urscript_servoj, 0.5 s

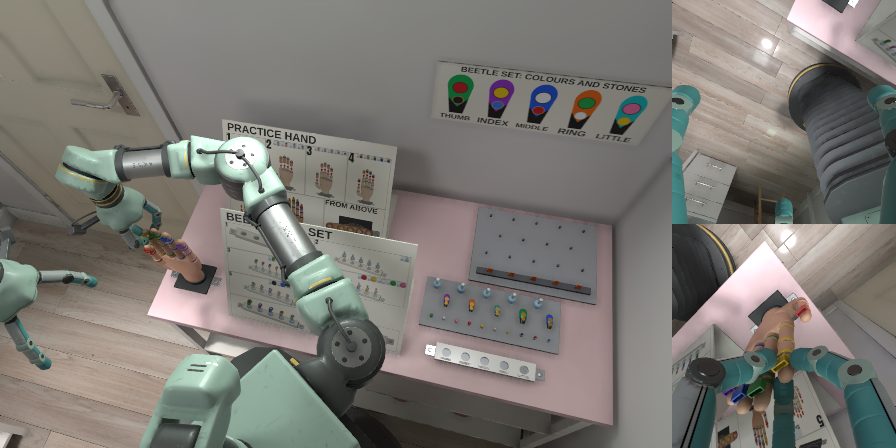R joints 98 18 -90 72 -124 119 -129, 582 -99 233, -2 -2 -100, 79 -61 0, 16, tips 0 -16 146, 13 7 146, -16 9 147. L joints 121 26 -89 96 -104 125 -61, 441 100 398, 0 0 -100, 0 -100 0, 142, tips 0 82 147, 71 -41 147, -71 -41 147. Torso joints 369. Base. Camera -131 -108 1149, 41 -28 -87, -68 -73 -8
servoj([1.7145, 0.3129, -1.5688, 1.2490, -2.1586, 2.0738, -2.2454]) # right
rq_move(226) # right
set_thumb([0.000, -0.016, 0.146]) # right
set_index([0.013, 0.007, 0.146]) # right
set_middle([-0.016, 0.009, 0.147]) # right
servoj([2.1164, 0.4577, -1.5605, 1.6836, -1.8227, 2.1882, -1.0620]) # left
rq_move(0) # left
set_thumb([0.000, 0.082, 0.147]) # left
set_index([0.071, -0.041, 0.147]) # left
set_middle([-0.071, -0.041, 0.147]) # left
set_torso([0.369])
set_base([0.000, 0.000, 0.0000])

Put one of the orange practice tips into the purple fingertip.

servoj([1.7159, 0.3109, -1.5696, 1.2458, -2.1579, 2.0749, -2.2473]) # right
rq_move(206) # right
set_thumb([0.000, -0.022, 0.146]) # right
set_index([0.019, 0.010, 0.146]) # right
set_middle([-0.020, 0.011, 0.147]) # right
set_base([0.000, 0.000, -0.0002])
